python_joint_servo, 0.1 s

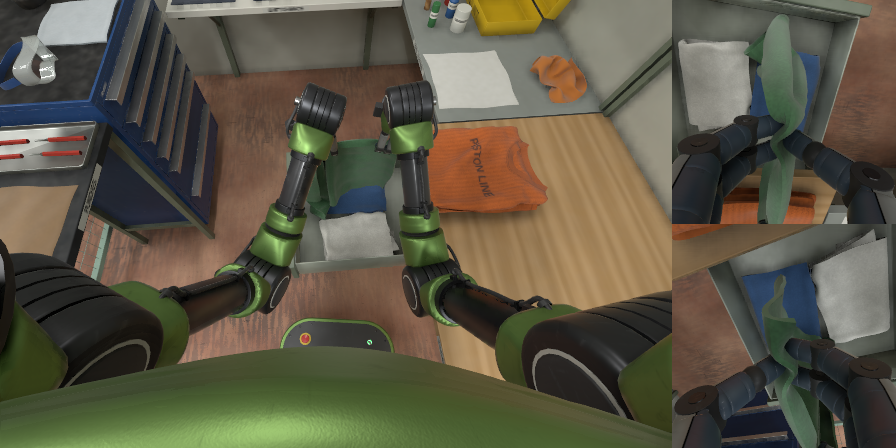R joints -15 18 112 -11 -85 -161, 598 -92 976, 10 8 -99, -99 9 -9, 0, tips 0 -7 142, 12 9 144, -12 8 144. L joints -23 18 112 -20 -87 -151, 581 46 976, 11 -7 -99, 98 18 10, 0, tips 0 8 142, 12 -9 145, -12 -9 145. Torso joints 608. Base. Head 3 66. Camera 94 3 1591, 40 2 -91, 5 -100 0
right.servo_j([-0.270, 0.308, 1.951, -0.184, -1.480, -2.815])
right.gripper.move(0.000)
right.move_thumb(0.000, -0.007, 0.142)
right.move_index(0.012, 0.009, 0.144)
right.move_middle(-0.012, 0.008, 0.144)
left.servo_j([-0.402, 0.309, 1.947, -0.345, -1.521, -2.644])
left.gripper.move(0.000)
left.move_thumb(0.000, 0.008, 0.142)
left.move_index(0.012, -0.009, 0.145)
left.move_middle(-0.012, -0.009, 0.145)
torso.move(0.608)
base.move(0.000, 0.000, 0.000)
head.move(0.051, 1.152)

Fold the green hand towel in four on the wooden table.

right.servo_j([-0.278, 0.323, 2.032, -0.195, -1.559, -2.830])
right.move_thumb(0.000, 0.004, 0.137)
right.move_index(0.012, 0.000, 0.141)
right.move_middle(-0.012, -0.001, 0.140)
left.servo_j([-0.419, 0.328, 2.023, -0.361, -1.600, -2.665])
left.move_thumb(0.000, -0.004, 0.137)
left.move_index(0.012, 0.001, 0.141)
left.move_middle(-0.012, 0.001, 0.140)
